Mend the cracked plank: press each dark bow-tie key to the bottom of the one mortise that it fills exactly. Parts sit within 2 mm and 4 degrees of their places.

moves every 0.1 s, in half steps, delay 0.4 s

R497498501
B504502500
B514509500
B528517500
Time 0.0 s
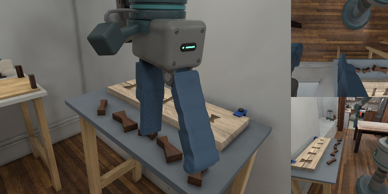C525 R503543311499600500454499589090e429421301

B539524500
B547529500
B549531500
B547529500
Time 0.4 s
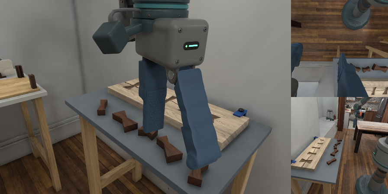C525 R506543316499600501454499589090e433421307

B540524500
B529517500
B515509500
hold
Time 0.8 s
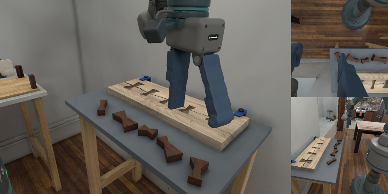C525 R519544337499600500454499589090e445421327

hold
hold
hold
hold
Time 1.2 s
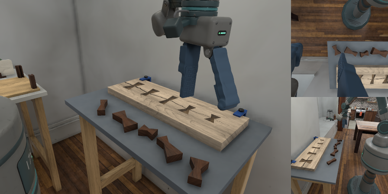C525 R523543345499600500454499589090e449420334

hold
hold
R502506501500516500488
R506516501498534499477
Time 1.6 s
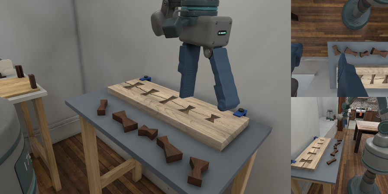C525 R523544345499600500454499589090e449421334

R512526499498554499500
R515532499501568498484
R517538498500576498500
R516540498500578498488
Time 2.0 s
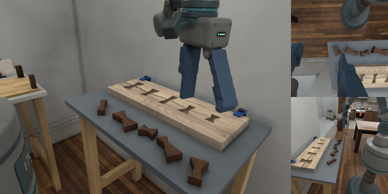C525 R524545345499600500465500594071e451422335

R516540500500578498500
R516540499500578498500
R519542500499578498500
R518542500501578497500
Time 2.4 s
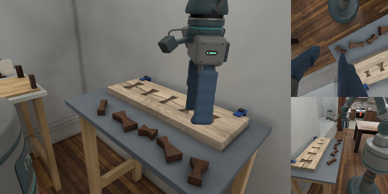C525 R528553344499600500517500599044e458426335

R516542499501578497500
R517542498500580497500
R517544498501580498500
R518546501501578498500
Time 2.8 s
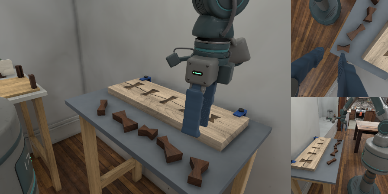C525 R532563344499600500568501574044e465432336

R517548500501578498500
R516550500500576498500
R516548498500572498500
R512548500500562500500
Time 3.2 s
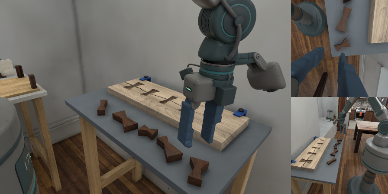C525 R536573344499600500597501524044e472438336

R508542501500546500500
R504534501499528498500
R500516500499514498500
R498504501
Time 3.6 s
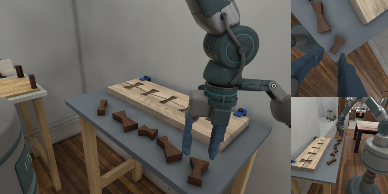C525 R540583343500600500596501473044e479446336

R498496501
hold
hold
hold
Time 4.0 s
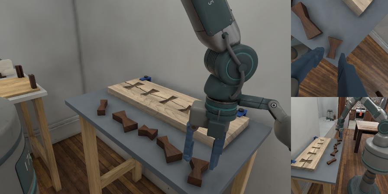C525 R541588343500600500591500460044e482450336

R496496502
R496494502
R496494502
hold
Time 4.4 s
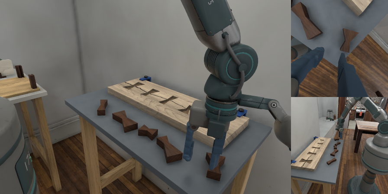C525 R541588343500600500592500460044e481449336

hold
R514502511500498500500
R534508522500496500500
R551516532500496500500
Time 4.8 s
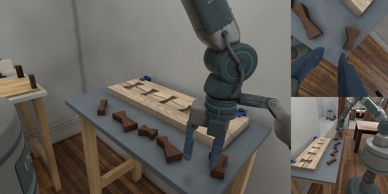C525 R541588344500600500592500460044e481449337

R553520534500496500500
R544522527499496498500
R526524517
R510528509
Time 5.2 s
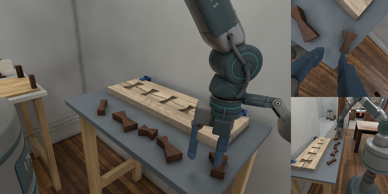C525 R547590347499600500592501462044e485454339

R501530504
R498526501
R497518499500500500460
R497510499500500500460
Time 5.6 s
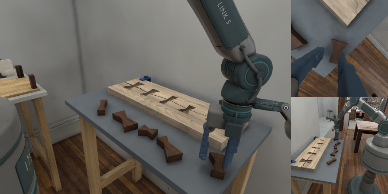C525 R554596352500600500593500464044e489462341

R496504501500500500460
hold
R498496501499500498472
hold
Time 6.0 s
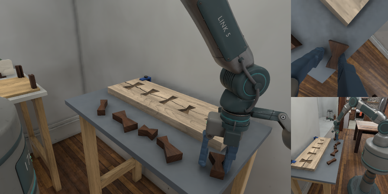C525 R554601351499600500593501464044e491466341

hold
hold
hold
R496474506500494500500
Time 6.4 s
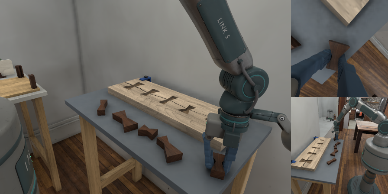C525 R554601352500600500593500463023e490466342

R495450515500484500500
R495436536500466500500
R493438555500448500500
R493448568501436502500
R492460572500430502500
R491472572500428500500
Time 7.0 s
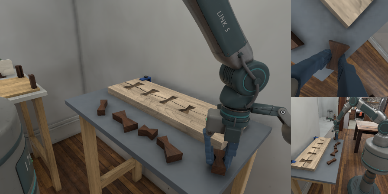C525 R554595353500600500596500471023e488460343

R492478574500428500500
R492482574500428500500
R492488574500428500500
R492490576501428498500
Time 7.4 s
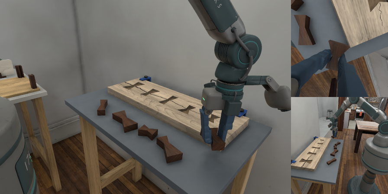C525 R553585367499600500598501518023e484457350

R492492574502428501500
R490494575501428501500
R492496575500428500500
R492498574500428500500
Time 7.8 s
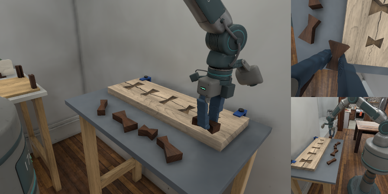C525 R551582383500600499575501566023e482458359

R492500575502428499500
R492502574502428499500
R491504574500428500500
R491504574500428500500
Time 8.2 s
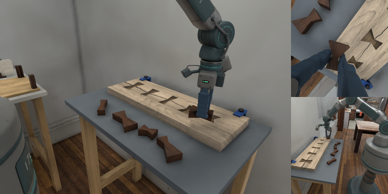C525 R550582399500600499532501595023e480461367

R491508574500430500500
R493510569500436500500
R492512560500442500500
R493512544502456501500
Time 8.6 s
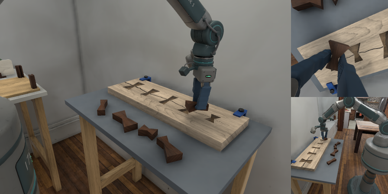C525 R549583415500600499479500598023e479467375

R496512529503472500500
R497506513501486498500
R499500501
R500496497
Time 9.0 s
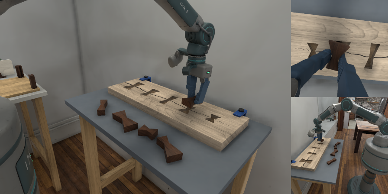C525 R547586429500600499438500579023e479475382

hold
R497498497
R487504493
R478510488
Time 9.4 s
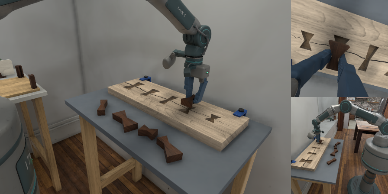C525 R547587431500600500431500572023e479476383

R478514488
R486514492
R493512496
R497508497
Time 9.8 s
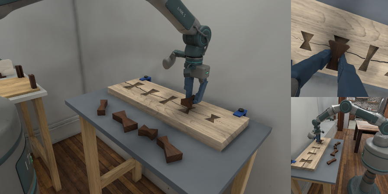C525 R546588431500600500431500573023e478475383

R500506497
R500506497
R499506499
R497504497
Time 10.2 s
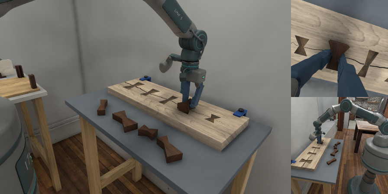C525 R543592430500600500431500573023e478475383

R497502497
hold
hold
R499498499500500500520
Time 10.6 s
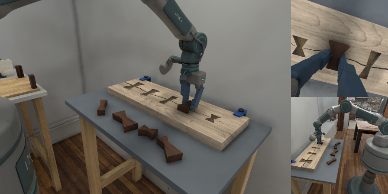C525 R544593430500600500431500573023e478476383

hold
hold
hold
hold
hold
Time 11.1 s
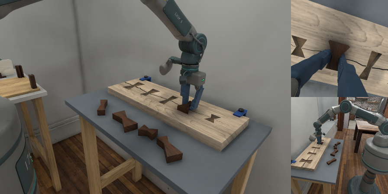C525 R544594429500600500431500573027e478476383

R496490499501500499500
R493476502504500496500
R497462503510500487500
R506458500516500477500
R513466495522500468500
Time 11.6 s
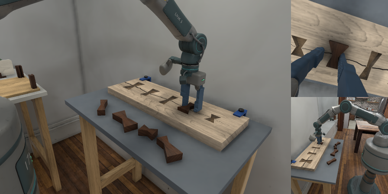C525 R543593429500600500431500573044e478476383

R521480493526500461500
R524492493528500460500
R521500493526500460500
R513506496522500465500
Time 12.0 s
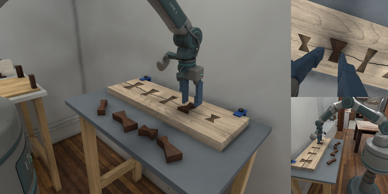C525 R544587430515598511432503573044e474463380

R501508499519500471500
R499510499514500480500
R499512498
R499510498
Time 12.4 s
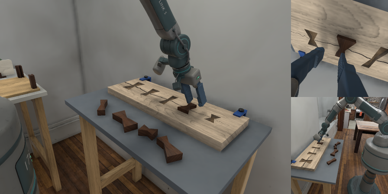C525 R549587429541587527433508574044e472457377

hold
R500512500
hold
hold
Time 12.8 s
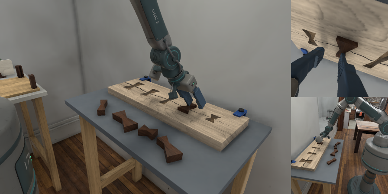C525 R549588428549581533434510575044e473458377

R488492492504508505500
R476474481512518508500
R454464463520536514500
R434466447526550522500
R426478439522558532500
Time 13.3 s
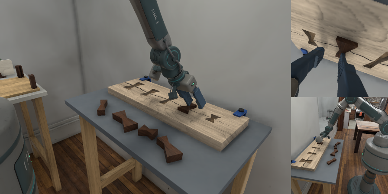C525 R548588428548581532435508576044e472457376

R429490440517556539500
R451498458509540530500
R473500477501520518500
R485502487499510512500
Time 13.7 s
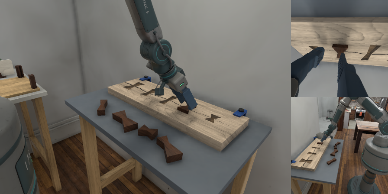C525 R536582418546584530464487592044e466446372

R489500487499510510500
R487500489501510510500
R485498493501508510500
R485498492499508508500
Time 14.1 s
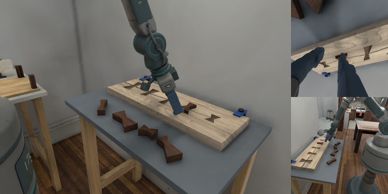C525 R529582412538589524486480597044e464443370

R486500488499510508500
R488500486497512508500
R488500488497510509500
R488498490499510508500
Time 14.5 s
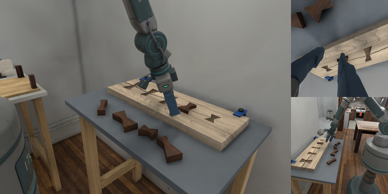C525 R526583411533592522494479598044e464442369

R476502482497518515500
R454508464492536530500
R440514453487550542500
R437518449485554542500
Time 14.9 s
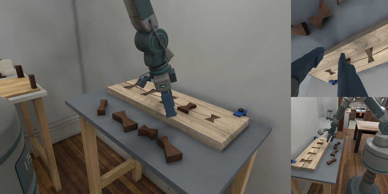C525 R524583408529594519503480598044e463441369

R445524456486548533500
R460526470491534519500
R477524483497520508500
R488512491
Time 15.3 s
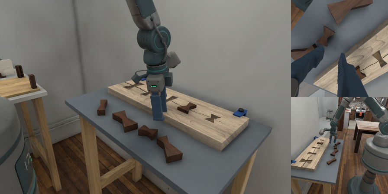C525 R513586400508600505537492592044e464442369

R495502496
hold
hold
hold
